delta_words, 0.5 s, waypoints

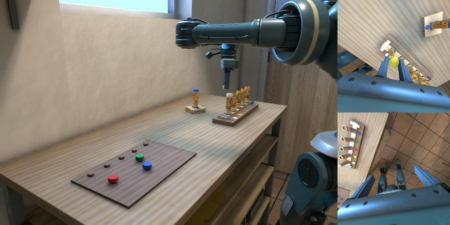R 661 16 1157, 0 100 0, 100 0 9, 110. L 253 226 1147, 0 100 0, 9 0 100, 26. Base. Camera 392, 0 29 96, 100 0 0

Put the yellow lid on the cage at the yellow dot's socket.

R right 0 tipaway 0 L right 51 down 13 away 44 tipaway 0 close 2 B500500500
